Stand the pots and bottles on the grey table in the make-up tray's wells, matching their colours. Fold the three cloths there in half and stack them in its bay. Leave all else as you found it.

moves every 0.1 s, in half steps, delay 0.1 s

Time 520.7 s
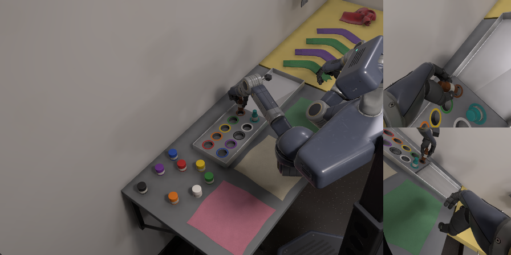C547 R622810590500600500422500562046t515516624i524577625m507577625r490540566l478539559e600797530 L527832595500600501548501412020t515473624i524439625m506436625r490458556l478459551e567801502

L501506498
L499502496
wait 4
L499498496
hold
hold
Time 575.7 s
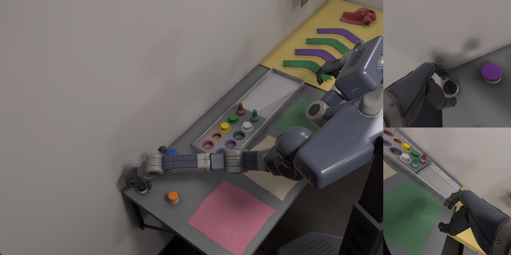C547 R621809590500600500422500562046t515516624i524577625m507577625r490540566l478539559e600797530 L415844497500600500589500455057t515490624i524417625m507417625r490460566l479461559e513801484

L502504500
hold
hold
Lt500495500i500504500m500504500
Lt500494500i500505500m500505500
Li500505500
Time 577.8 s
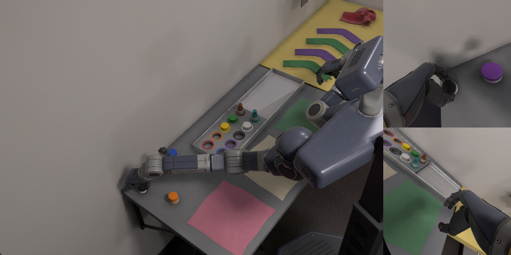C547 R621809590500600500422500562046t515516624i524577625m507577625r490540566l478539559e600797530 L415845497500600500589500455032t515478624i524431625m506430625r490460562l479461556e513801484

hold
Lr500500497l500500498
L502492500
L502484500
L502478500r500499498l500499498
L503478497
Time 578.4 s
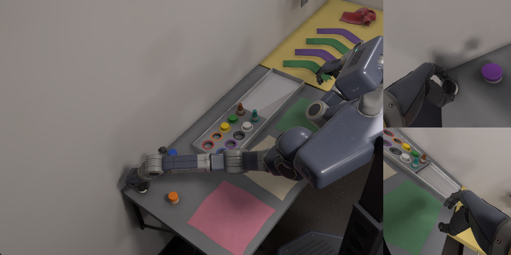C547 R621809590500600500422500562046t515516624i524577625m507577625r490540566l478539559e600797530 L414844497500600500589500455032t515478624i524431626m506430626r491460558l479460553e513801484

L503474497
L502470500r499499499l500499499
L502466500
L502464500e495484512
L504458501r500498499
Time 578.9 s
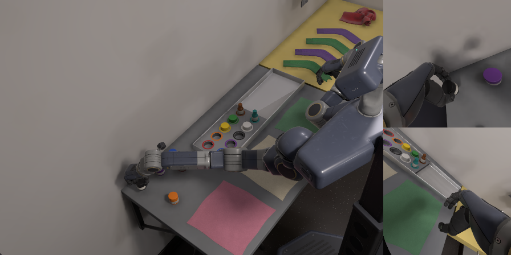C547 R621809590500600500422500562046t515516624i524577625m507577625r490540566l478539559e600797530 L415837496500600500589500455032t515478624i524431626m506430626r490459556l478458551e513799485

L512454505
L526460514500504500500
L542470521500506500500
L554482528500508500500
L562494534500508500500
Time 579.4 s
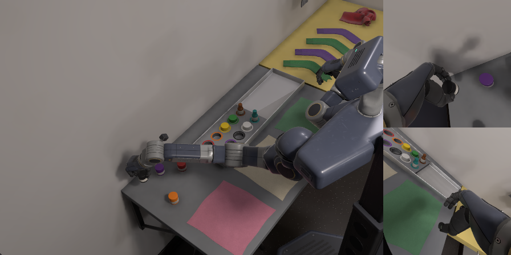C547 R621809590500600500422500562046t515516624i524577625m507577625r490540566l478539559e600797530 L420827499500600500588500453032t515478624i524431626m506430626r490457555l478458551e515798489

L567500539500508498500t501488498m500506498
L572500542500508498500t501487497i499507498e556522517
L577498543500510500500t501485497m500507497e559522514
L583500543500510500500e562524507
L586498547500510500500
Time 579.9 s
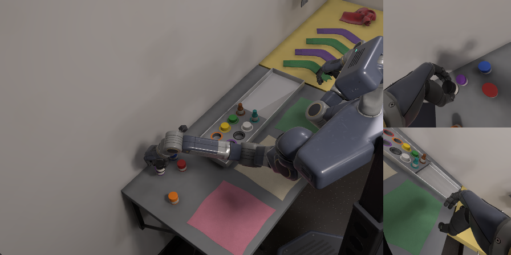C547 R621809590500600500422500562046t515516624i524577625m507577625r490540566l478539559e600797530 L438827510500600500584500446031t515478624i524432625m506431625r490457555l478458551e530804493

L587500551500510498500m500507498
L587500551500510498500
L589500550500512498500
L591498550500512500500
L591500550500512500500e555516489
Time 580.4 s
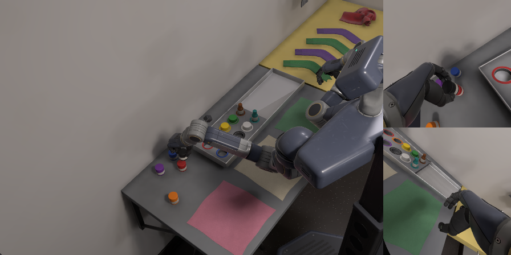C547 R622809590500600500422500562046t515516624i524577625m507577625r490540566l478539559e600797530 L462827524500600500578500438031t515478624i524432625m506431625r490457555l478458551e547812491

L589500550500510498500
L587500551500510498500
L584500547500510500500
L581500546500510500500
L577498543500510500500
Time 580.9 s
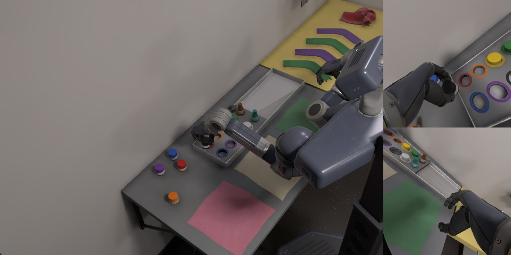C547 R622810590500600500422500562046t515516624i524577625m507577625r490540566l478539559e600797530 L486827538500600500572500430031t515478624i524432625m506431625r490457555l478458551e561816486

L574500540500510498500e531500492
L569500539500510498500e528498495
L564500536500508500500e524500496
L557500531500504500500
L553498530
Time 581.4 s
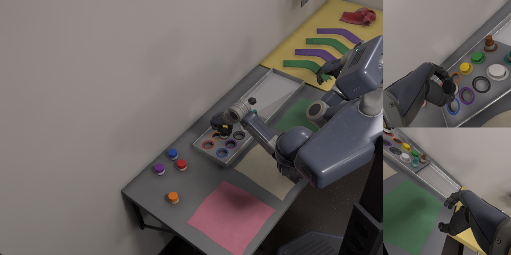C547 R622810590500600500422500562046t515516624i524577625m507577625r490540566l478539559e600797530 L506828550500600499565500424031t515478624i524432625m506431625r490457555l478458551e569817483

L546500528
L541504523
L535508516
L528514514
L518520508
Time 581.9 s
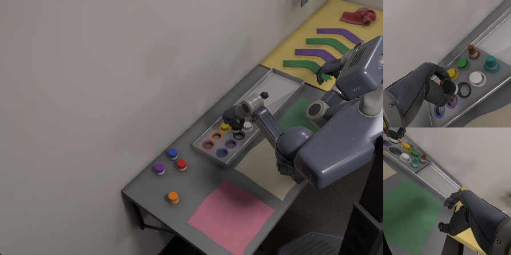C547 R622810590500600500422500562046t515516624i524577625m507577625r490540566l478539559e600797530 L518829557500600500565500424031t515478624i524432625m506431625r490457555l478458551e573817482

L511522503
L504520501
L501518498
L500516498
L500512498
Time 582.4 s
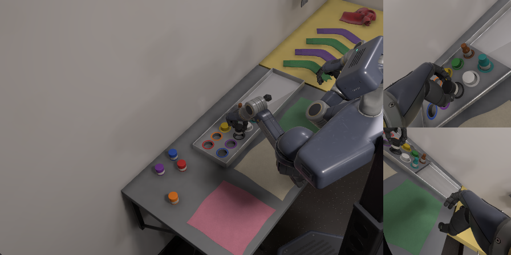C547 R622810590500600500422500562046t515516624i524577625m507577625r490540566l478539559e600797530 L521835559500600499565500424031t515478624i524432625m506431625r490457555l478458551e573819479

L500506498
L501502498
hold
hold
L500498498
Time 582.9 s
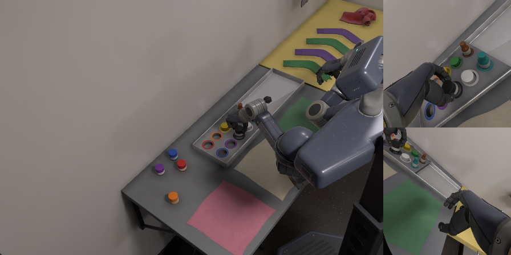C547 R622810590500600500422500562046t515516624i524577625m507577625r490540566l478539559e600797530 L521837559500600499565500424031t515478624i524432625m506431625r490457555l478458551e573819478

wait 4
L499500496
hold
hold
L500498498
hold
hold
L500502500502500500500
L500504500
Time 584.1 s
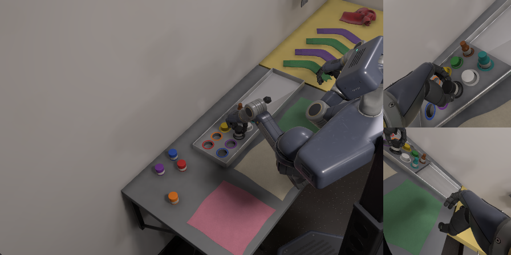C547 R622810590500600500422500562046t515516624i524577625m507577625r490540566l478539559e600797530 L521837559500600500565500424031t515478624i524432625m506431625r490457555l478458551e572819478

L501504498
L501504498
L500506498
L500508498
L500510498
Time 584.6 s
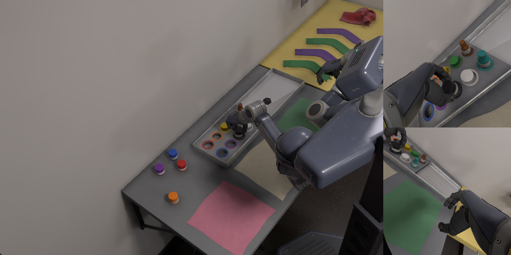C547 R622810590500600500422500562046t515516624i524577625m507577625r490540566l478539559e600797530 L521839559500600500565500424031t515478624i524432625m506431625r490457555l478458551e572820477

L501510498
L501512498
L500512498
L500512498
L500512498
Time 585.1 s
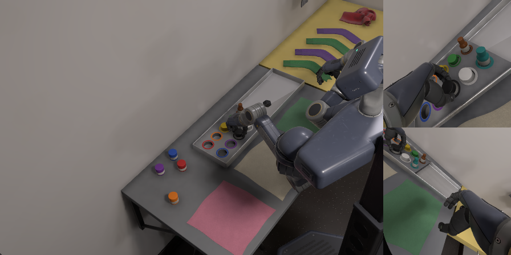C547 R622810590500600500422500562046t515516624i524577625m507577625r490540566l478539559e600797530 L521842559500600500565500424031t515478624i524432625m506431625r490457555l478458551e572821475

L501510498
L501506498
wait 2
Lt500493498i500504499m500503499
Lt500501500i500501500m500501500
Lt500502500i500498500m500498500
Lt500502500i500497500m500497500
Lt500503500i500496500m500496500
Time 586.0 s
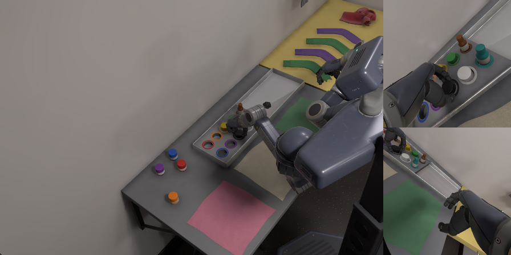C547 R622810590500600500422500562046t515516624i524577625m507577625r490540566l478539559e600797530 L521844559500600500565500424035t515480624i524430625m506429625r490457555l478458551e571821474

Lt500507500i500491500m500492500r500501502l500501501
Lt500509500i500490500m500492500r500504503l501503503
Lt500505500i500491500m500492500r500501505l501502505
Li500496500m500495500r500501504
Li500499500r500500507l500500503
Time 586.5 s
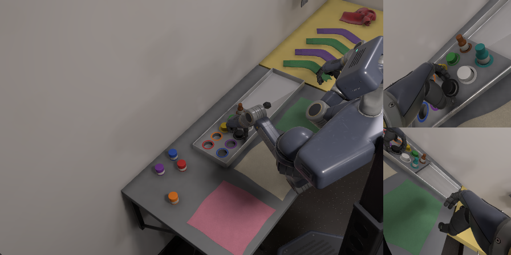C547 R622810590500600500422500562046t515516624i524577625m507577625r490540566l478539559e600797530 L521844559500600500565500424053t515488624i524419625m506420625r490459560l479461554e571821474

Li500501500m500498500r500501505l500499503
Lr500500504l500500503
hold
Lm500500501r500500501
Lm500501500l500500501
L500494498
L500488498m500502500
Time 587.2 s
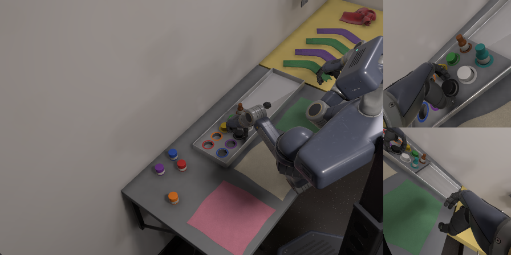C547 R622809590500600500422500562046t515516624i524577625m507577625r490540566l478539559e600797530 L521844559500600500565500424054t515487624i524419625m506418625r490460566l478461559e571821474

L500482498
L500480498
L500476498
L500472498e508490517
L497468495t500502500i500497500m500497500e508488517
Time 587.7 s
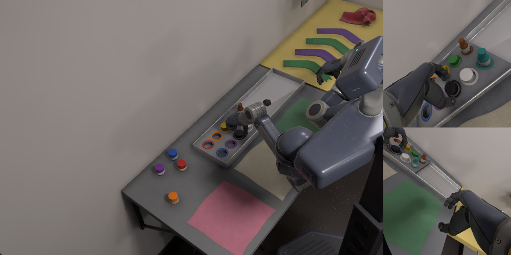C547 R622810590500600500422500562046t515516624i524577625m507577625r490540566l478539559e600797530 L521840559500600500565500424053t515487624i524419625m506419625r490460566l478461559e572820476

L496466491
L486468483
L474470471
L466480461
L459492452500496500500
